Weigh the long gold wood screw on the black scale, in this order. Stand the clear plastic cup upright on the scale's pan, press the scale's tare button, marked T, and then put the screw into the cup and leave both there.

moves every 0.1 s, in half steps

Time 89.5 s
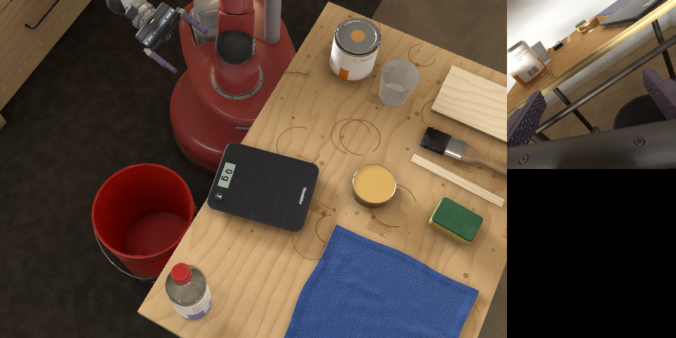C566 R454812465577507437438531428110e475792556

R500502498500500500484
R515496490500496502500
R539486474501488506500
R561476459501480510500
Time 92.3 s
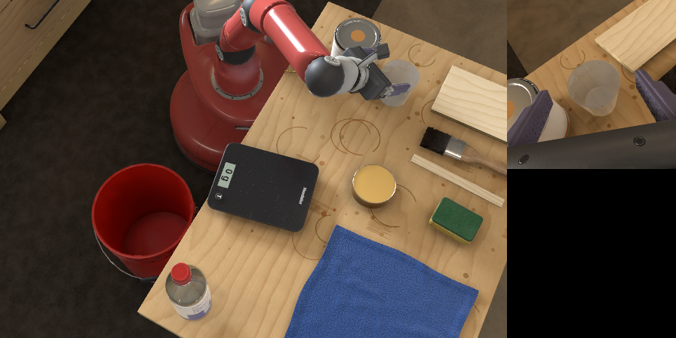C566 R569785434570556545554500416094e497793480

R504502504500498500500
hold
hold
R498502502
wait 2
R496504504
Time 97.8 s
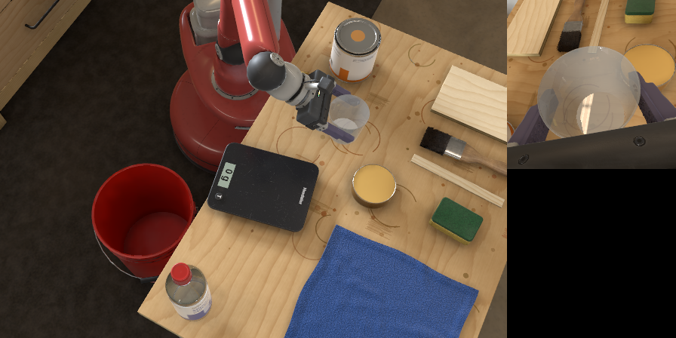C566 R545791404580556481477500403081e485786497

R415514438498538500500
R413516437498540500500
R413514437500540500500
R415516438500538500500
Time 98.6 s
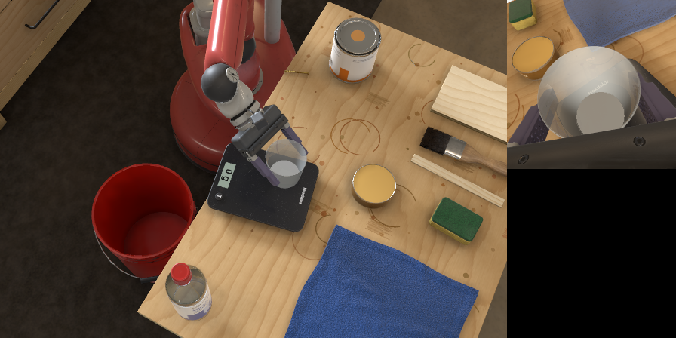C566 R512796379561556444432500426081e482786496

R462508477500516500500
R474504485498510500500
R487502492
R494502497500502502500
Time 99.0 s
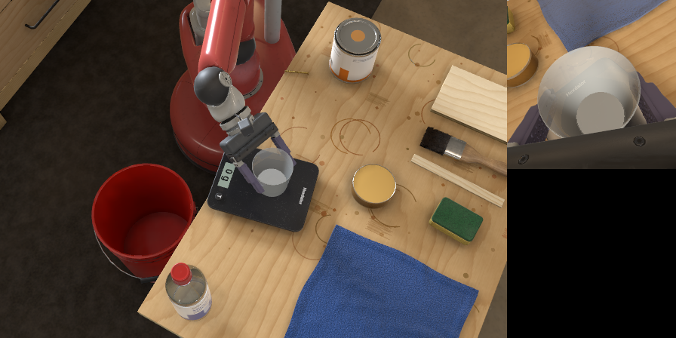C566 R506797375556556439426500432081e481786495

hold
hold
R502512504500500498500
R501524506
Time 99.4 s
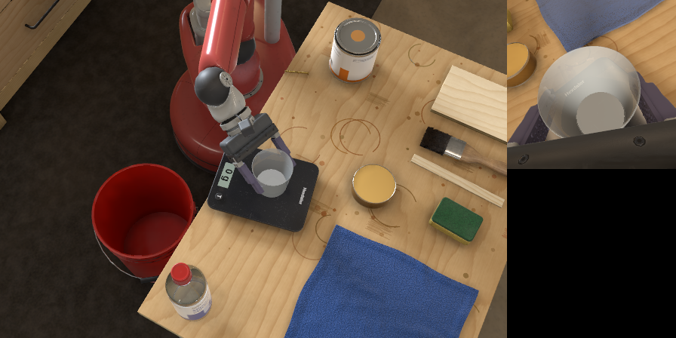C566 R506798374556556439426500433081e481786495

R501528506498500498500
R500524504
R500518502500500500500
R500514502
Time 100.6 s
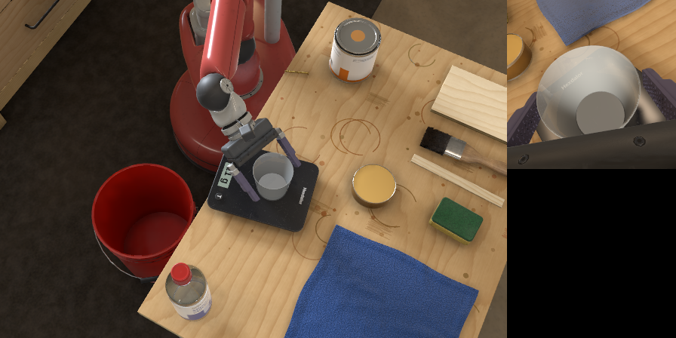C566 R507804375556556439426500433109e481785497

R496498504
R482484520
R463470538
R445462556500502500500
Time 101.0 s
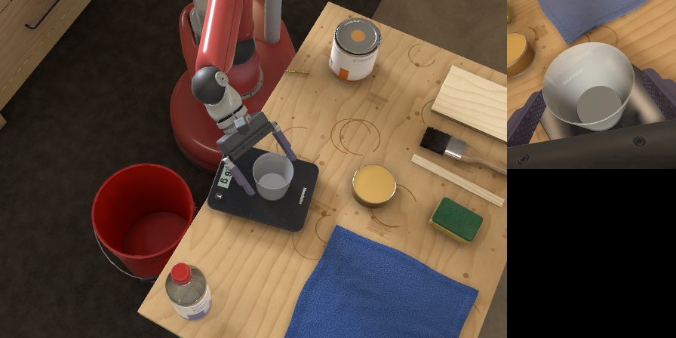C566 R503800379556556439426500433110e480785500

R430470560504506502500
R417498537504518502500
R413526502504528502500
R420530476502530502500
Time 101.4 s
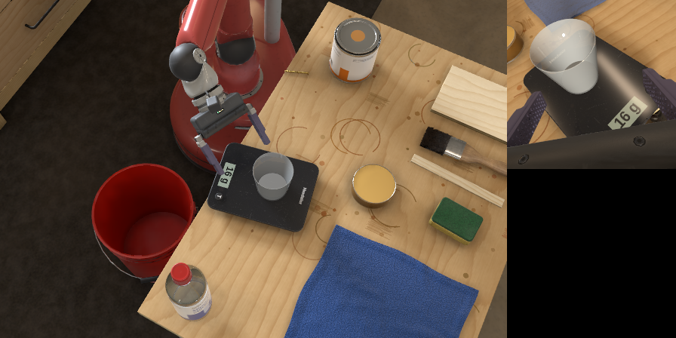C566 R489798387549558435420500440110e476784508

R429520467500528500500
R447516468498524498500
R461516469496520500500
R475514473496514500500
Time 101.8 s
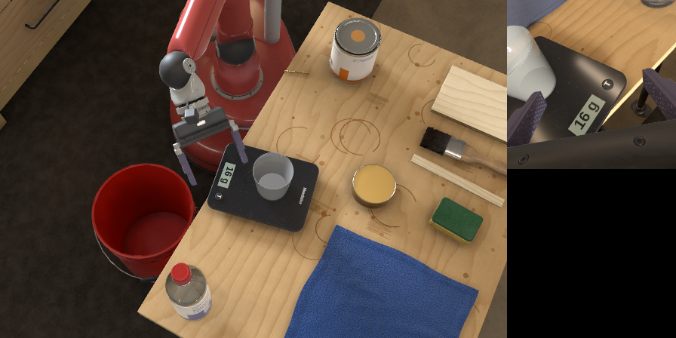C566 R475803379535557426409500458110e476784506

R484510480498510500500
R491506491
hold
hold
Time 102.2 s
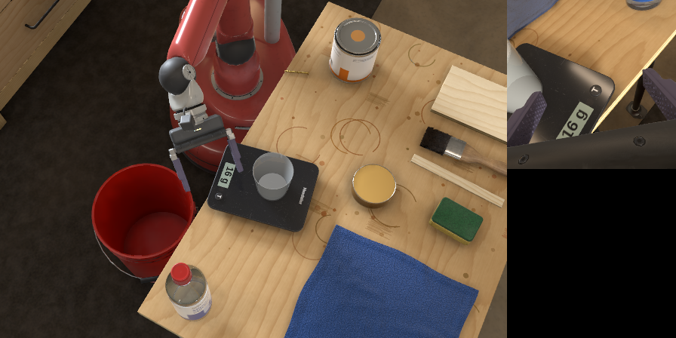C566 R473804376532556424408500462110e477784504

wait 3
R502500500
hold
hold
R500502502
hold
R500502502500500500460
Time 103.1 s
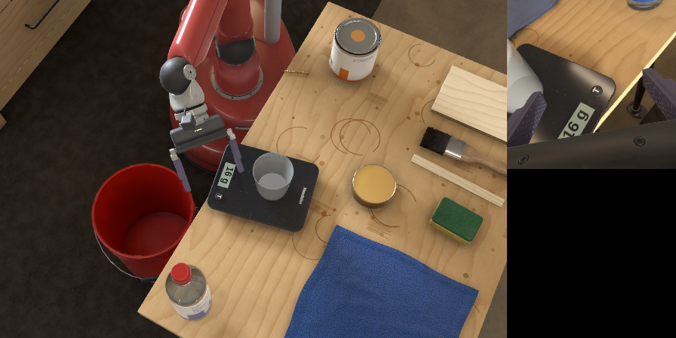C566 R473804376532556424408500462110e477784504

R500506496500500500460
R503512490500500500460
R506514487500500500460
R506514487500500500460
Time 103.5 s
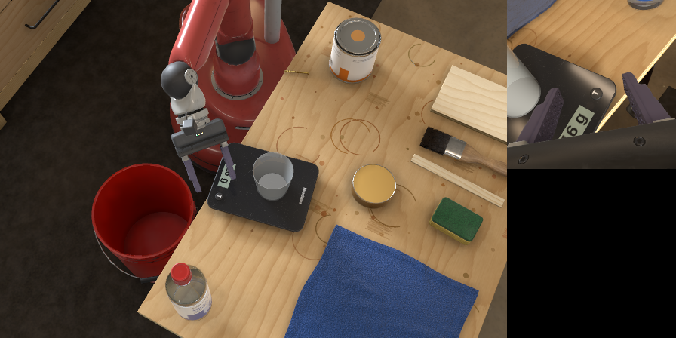C566 R474806374532557424408500462061e477784502

R504514486498500500460
R503516488498500500460
R503518490500500500468
R503520494
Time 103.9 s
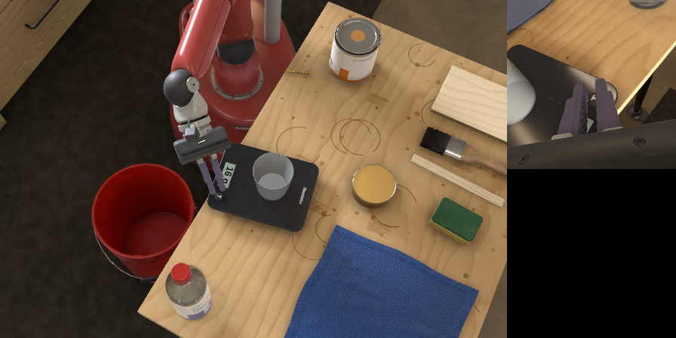C566 R475809371532556424408500462004e478785500

R500520498
R500516500
hold
R500504502
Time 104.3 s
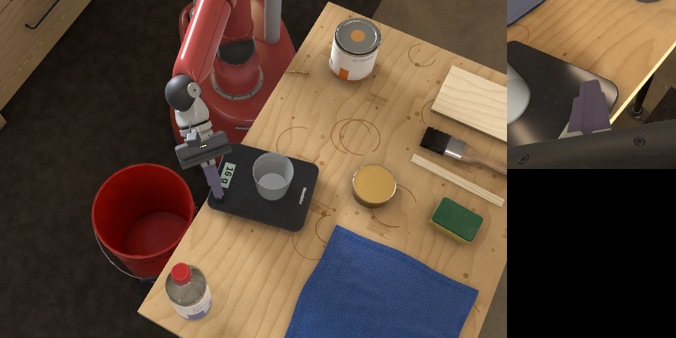C566 R475812370532556424408500462000e478785500

hold
R498502502
hold
R498506502
R498510502
R498510502
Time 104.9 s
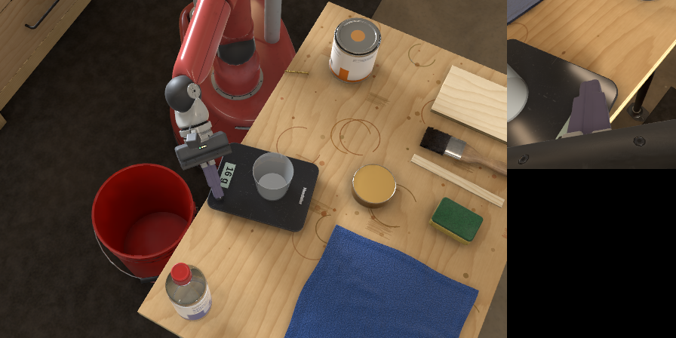C566 R475813370532557424408500462000e478785500

R500508502
R500508502
R500508500
hold
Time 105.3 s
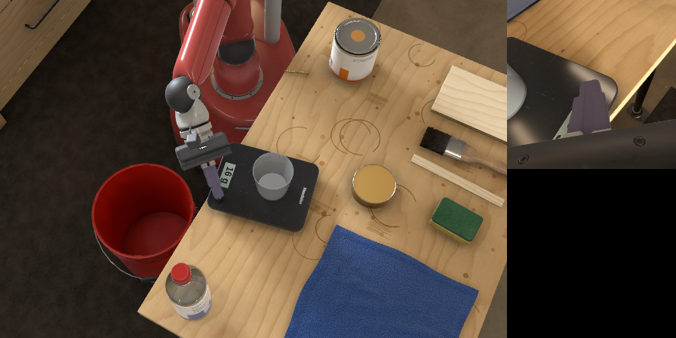C566 R475814370532556424408500462000e478785500

R500502500
R498492500
R498482502
R498474502
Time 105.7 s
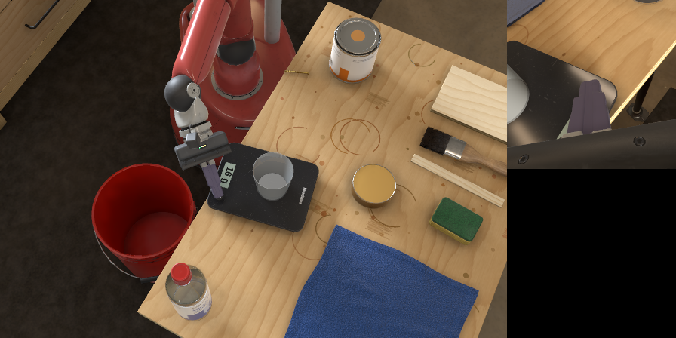C566 R475811370532557424408500462000e478785499

R500472502
R500482502
R500494502
hold
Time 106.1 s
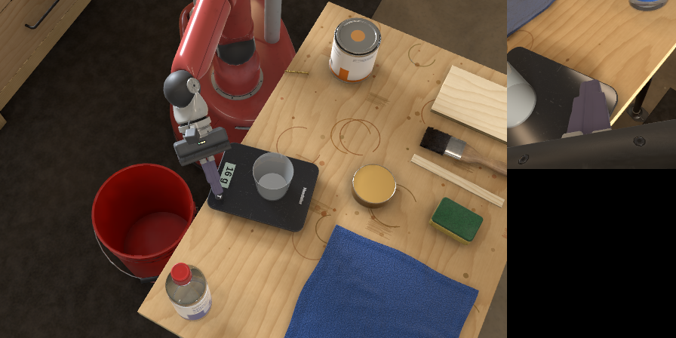C566 R475808370532557424408500462000e478785499

hold
R509496527500492500534
R519492559502482500500
R528484584502474500500
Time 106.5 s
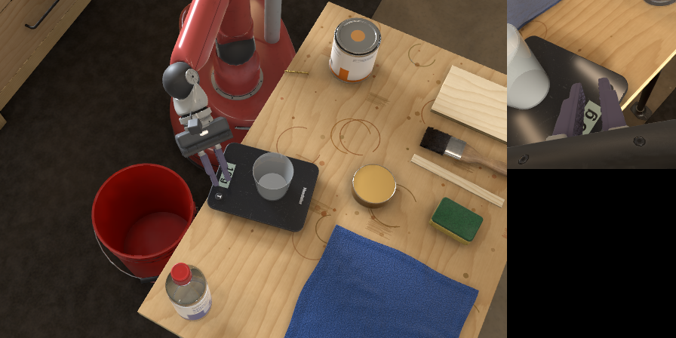C566 R477807376536557426410500456018e477784504

R535486595504468502500
R538488603504466502500
R538490605504464502500e479498562
R540490605504464502500
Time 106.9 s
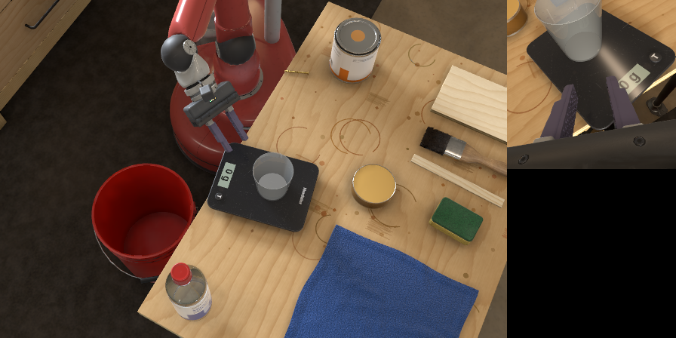C566 R486803400553559440426499433034e473783518

R542494604504464502500
R544500606504464502500
R546502604504464502500
R548506602504464502500
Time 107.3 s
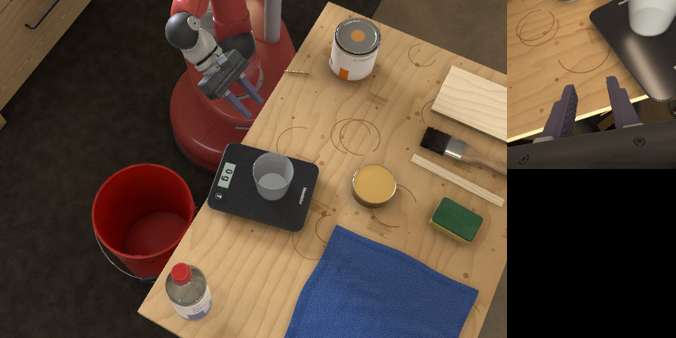C566 R494803419564561454442500418034e468785531

R548510602502464502500
R549514598502464502500
R545514594502466502500
R542514584502470502500
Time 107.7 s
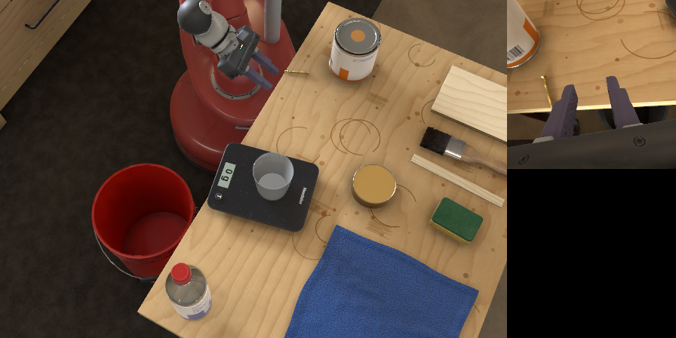C566 R506805443573563474468499405034e463787541

R536512573502474502500
R529512558502478500500
R525510547502482500500e482510514
R518508534502488500500
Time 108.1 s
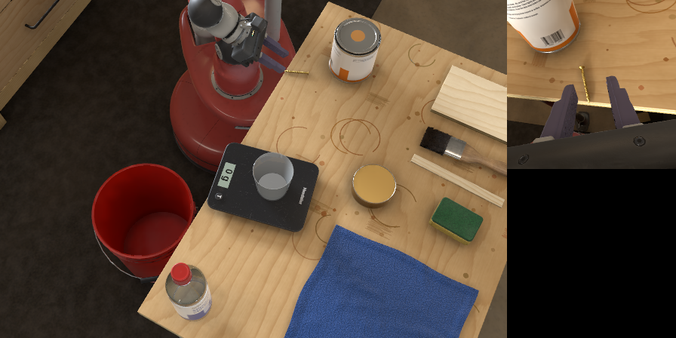C566 R511807454576564485481500402034e460790547

R511506523500492500500
R505504511500494500500
R502504502
hold
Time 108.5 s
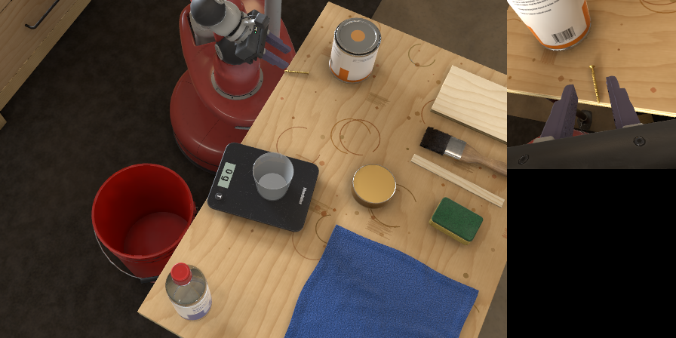C566 R513807457576564489485500401034e458791548

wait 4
R498502498
hold
hold
hold
R512514497
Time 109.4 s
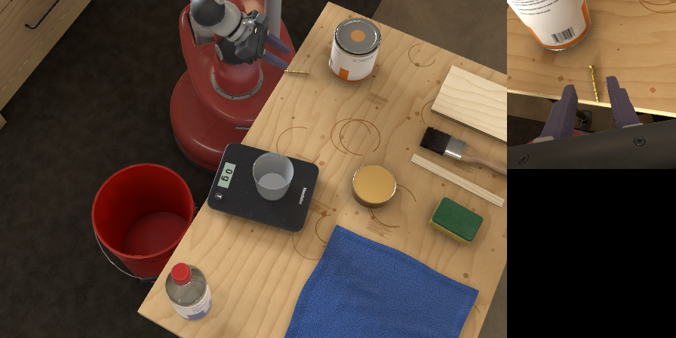C566 R513807457576564489485500401034e459791548

R523526495
R527530493
R523528493500500502500
R519526496
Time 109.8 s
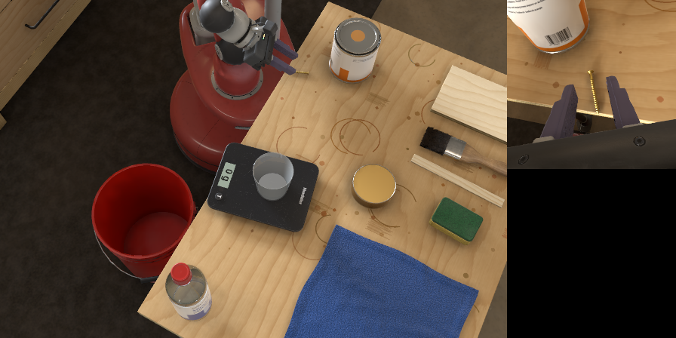C566 R517812456576564489485500401034e459790547

R512526497
R506524499
R502520498
R500516500
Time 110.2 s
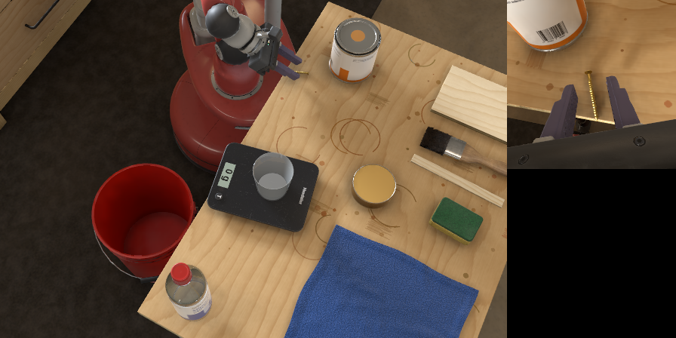C566 R520817456575565489485500401034e459790547

R498514500
hold
hold
hold
R498504498500500500466
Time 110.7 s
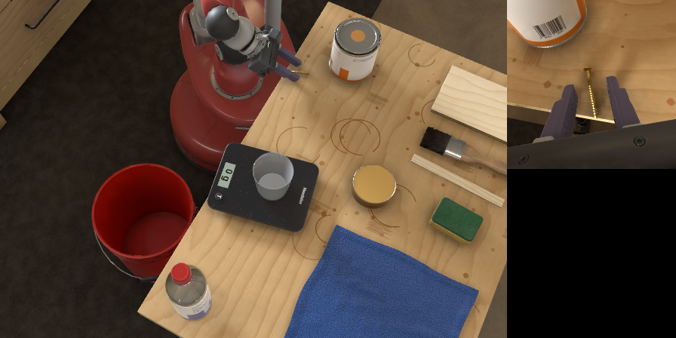C566 R520818456575565489485500401034e459790547

hold
hold
hold
hold
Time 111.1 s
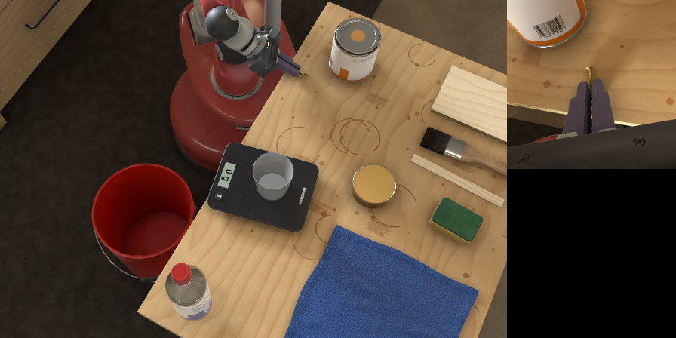C566 R520818456576565489485500401004e459790547

R500504500
hold
hold
R499476494500502500500
R496448485500506502500
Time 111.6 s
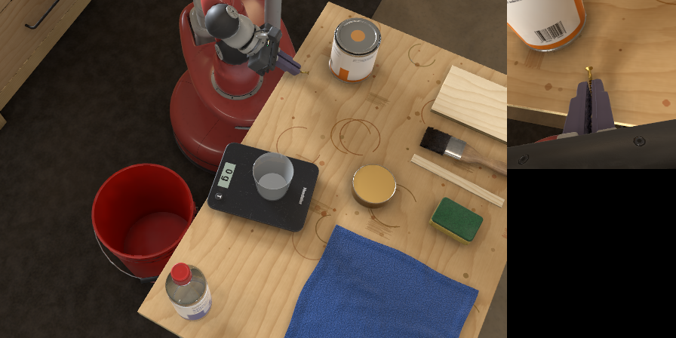C566 R520817455575565488485500401004e459790547

R484430466502518504500
R474426447502528504500
R470428432502534504500
R471436424502536504500
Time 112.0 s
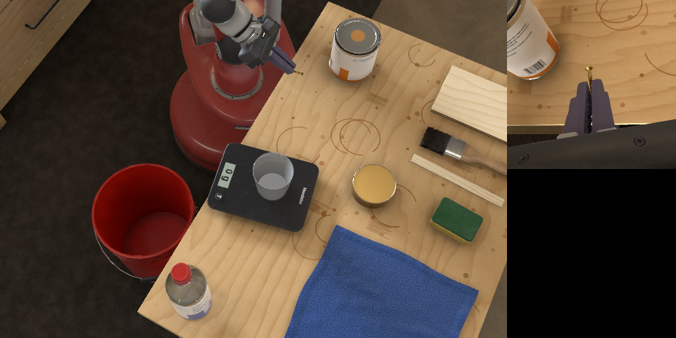C566 R515799443569568474464500407004e465788542

R474444416502536504500
R477452407502536502500
R484462399500536500500
R486470394500536500500
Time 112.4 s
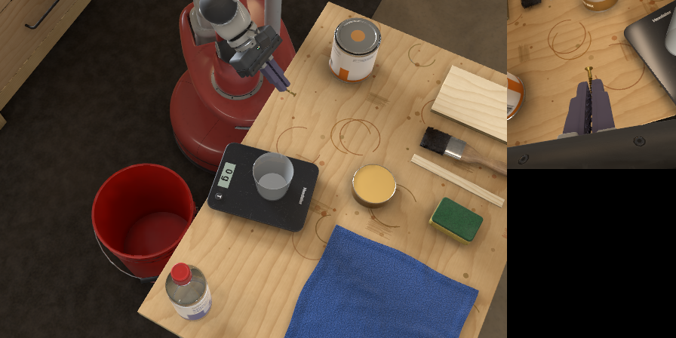C566 R510789423558569458441500419004e472784529

R489478392500534502500
R487486390502534502500
R486494394504534504500
R482500399504532504500
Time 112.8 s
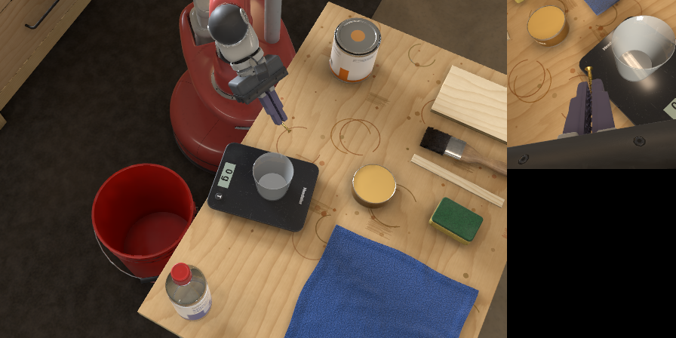C566 R508786402546572448425500434004e478783511

R482504411504530504500
R481506421504526502500
R485508438504520502500
R486508450504516502500
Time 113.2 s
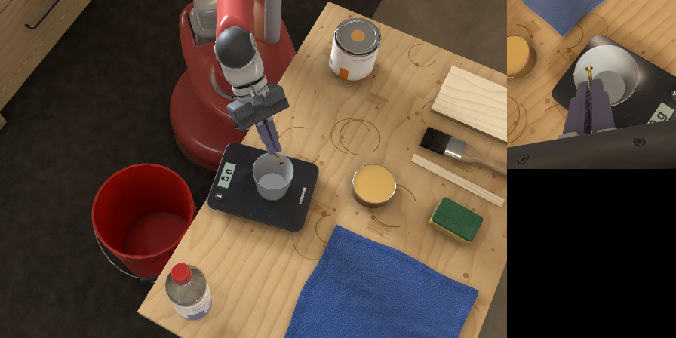C566 R505787385534575443414500449004e482786495

R490506465504514502500
R491506475504510502500
R495504489
hold
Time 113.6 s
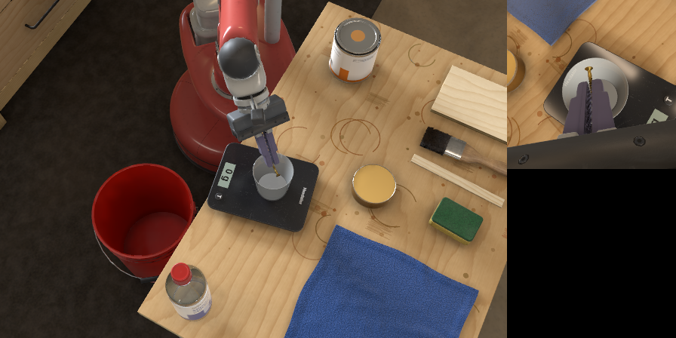C566 R504788379528577443410500456004e484788488

hold
hold
R498502502
hold
hold
R498500504
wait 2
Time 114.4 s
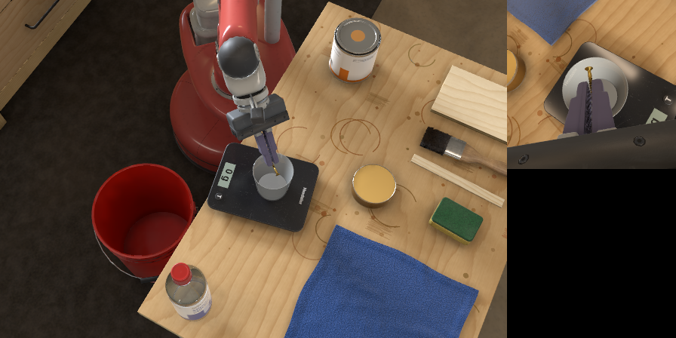C566 R503788379529577443410500456004e483788488

hold
R498524502510500503500
R498544500517500508500
R500556496523500511500
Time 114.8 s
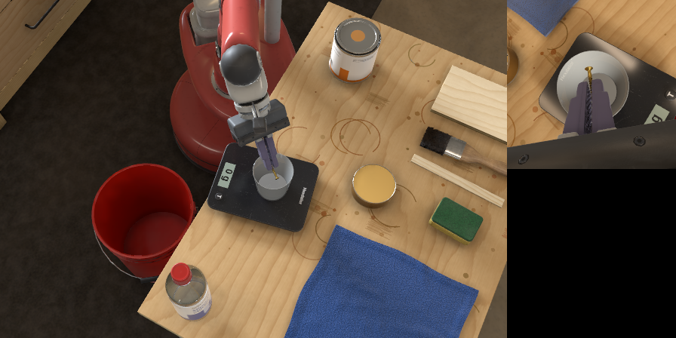C566 R503793379525582449410500455004e484789486

R500556496525500513500
R500552496523500511500
R500546498521500511500
R500538500517500508500
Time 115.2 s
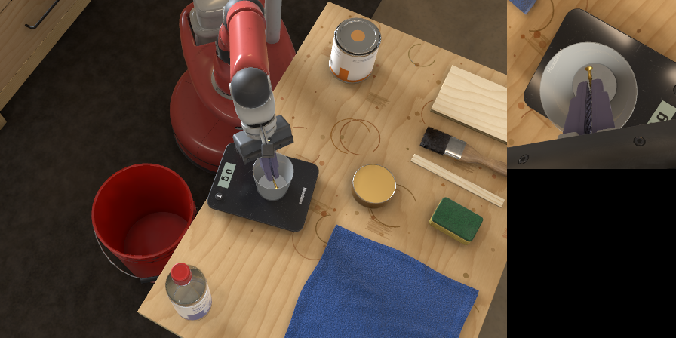C566 R504803378518591463410500456004e487793476

R500534500513500508500
R500528500511500505500
R500522500510500503500
hold
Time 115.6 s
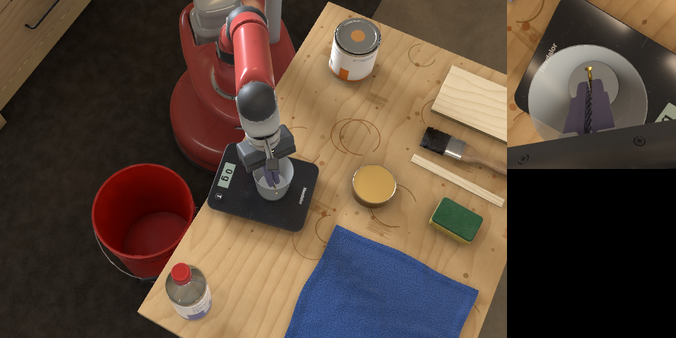C566 R504808377515594470410500456004e489796471

hold
R498502504
hold
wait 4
R500502502
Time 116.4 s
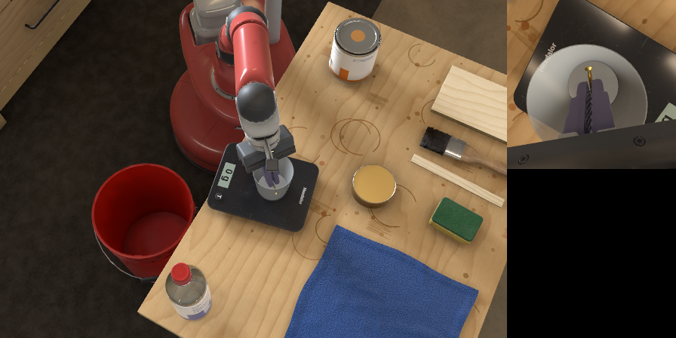C566 R504809377515594471410500456004e488796471

hold
hold
hold
R498504504500500500516
hold
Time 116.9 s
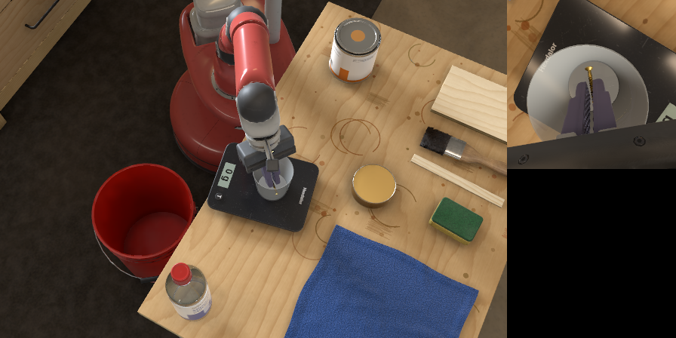C566 R504809377515594471410500456013e489796471

hold
hold
R498496502496500500500
R498486504492500497500
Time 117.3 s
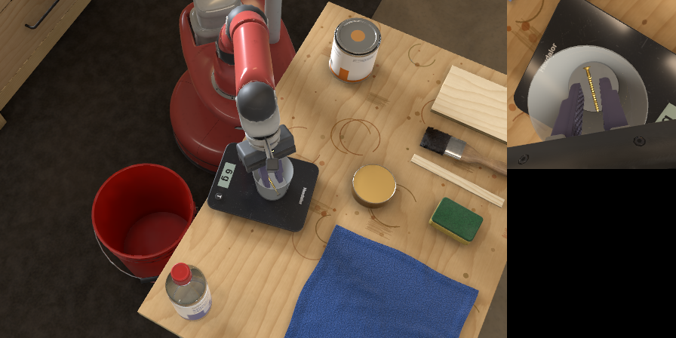C566 R504808377515594469410500456020e489796472

R497476506489500495500
R497468508485500492500
R497460508481500490500
R495450507477500489500
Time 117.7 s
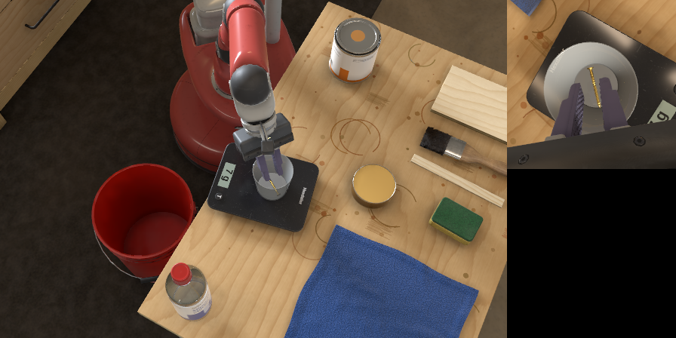C566 R504800378521589458410500456020e487792478

R495448507475502489500
R495450507475502489500
R495458507479500489500
R495468505485500492500
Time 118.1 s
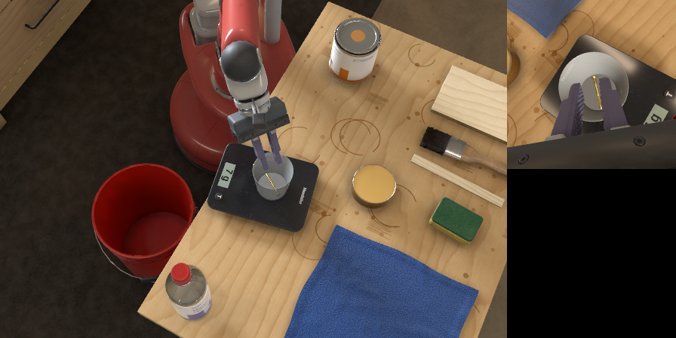C566 R503791379526580446410500456020e484788487

R498480504491500495500
hold
R498500502498500500500
hold
hold
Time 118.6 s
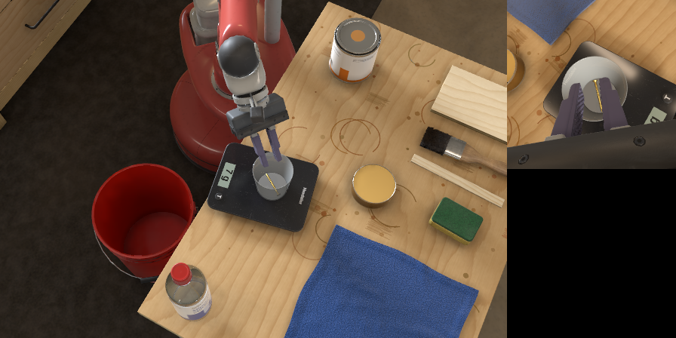C566 R503788380528577442410500456020e483788489

R492484515496500498540
R487468529491500495540
R476464548485500492540
R471474557481500492540
